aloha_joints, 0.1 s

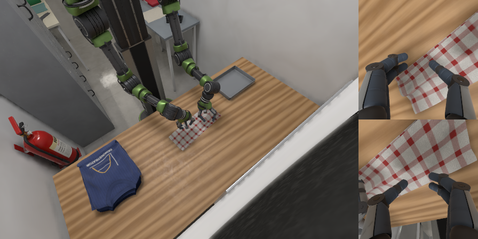R joints -13 11 85 38 -74 121, 541 -34 68, -2 7 -100, -34 -94 -6, 43, tips 0 -31 146, 12 29 147, -12 29 146. L joints -7 13 85 31 -94 52, 606 108 80, 46 -2 -89, -58 -76 -28, 43, tips 0 31 146, 12 -29 146, -12 -29 146. Torso joints 707. Base. Camera 1013 -329 1049, -46 25 -85, 58 81 -8
[-0.114, 0.227, 1.476, 0.536, -1.647, 0.902, 0.34, 0.000, 0.031, 0.146, 0.012, -0.029, 0.146, -0.012, -0.029, 0.146, -0.235, 0.190, 1.490, 0.660, -1.298, 2.112, 0.34, 0.000, -0.031, 0.146, 0.012, 0.029, 0.147, -0.012, 0.029, 0.146, 0.707, 0.000, 0.000, 0.000]

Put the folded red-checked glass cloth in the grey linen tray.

[-0.148, 0.280, 1.404, 0.567, -1.621, 1.120, 0.34, 0.000, 0.031, 0.145, 0.012, -0.029, 0.146, -0.012, -0.029, 0.146, -0.277, 0.173, 1.506, 0.643, -1.298, 2.060, 0.34, 0.000, -0.031, 0.146, 0.012, 0.029, 0.147, -0.012, 0.029, 0.146, 0.707, 0.000, 0.000, 0.000]
